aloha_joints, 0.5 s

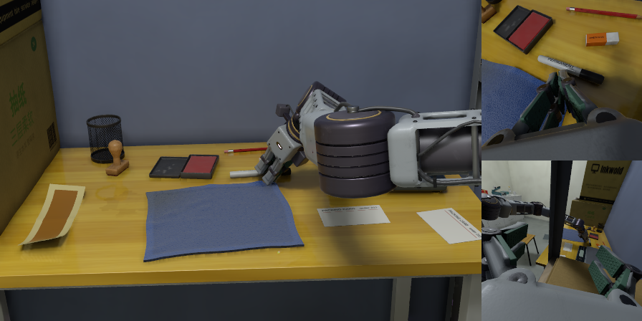R joints 66 38 -48 99 -44 65 -42, 515 20 365, -24 96 -17, 96 21 -17, 112. L joints 56 78 -64 85 -130 57 61, 640 687 31, 47 42 -77, 67 -74 1, 3. Torso joints 195. Camera -629 744 580, 92 0 -38, -1 -100 -3
[0.973, 1.361, -1.122, 1.477, -2.266, 0.997, 1.058, 0.02, 1.155, 0.663, -0.829, 1.735, -0.774, 1.128, -0.728, 1.00, 0.195]

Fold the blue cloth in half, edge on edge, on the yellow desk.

[0.997, 1.402, -1.094, 1.528, -2.201, 1.083, 1.042, 0.00, 1.154, 0.665, -0.828, 1.738, -0.773, 1.127, -0.728, 1.00, 0.195]
